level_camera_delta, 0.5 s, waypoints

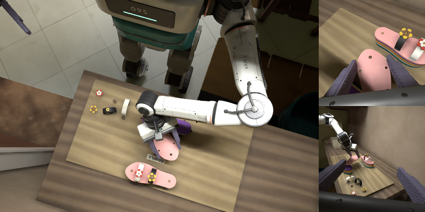R -469 735 313, 65 17 -74, -76 10 -65, 128. L 26 955 -9, 25 80 -55, -91 0 -42, 74. Base. Camera 1072, -1 99 16, 100 1 0

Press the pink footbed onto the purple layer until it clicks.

R500500500 L490502505501566500490 B500500500
